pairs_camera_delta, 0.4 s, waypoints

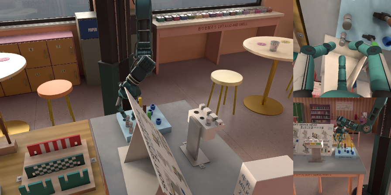R -74 80 1061, 0 94 35, 100 -1 4, 34, tips 0 -25 152, 21 12 153, -22 13 153. Base. Camera 750, 0 -86 -52

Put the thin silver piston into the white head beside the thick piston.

position x=+1 y=+29 z=+10 rotation rx=-0.2 ry=+0.0 rz=-0.1 grip=-7 thumb thumb_x=+0 thumb_y=+4 thumb_z=+0 index index_x=-4 index_y=-2 index_z=+0 middle middle_x=+4 middle_y=-3 middle_z=+0 | base forward=+0 left=+0 turn_left=+0.0
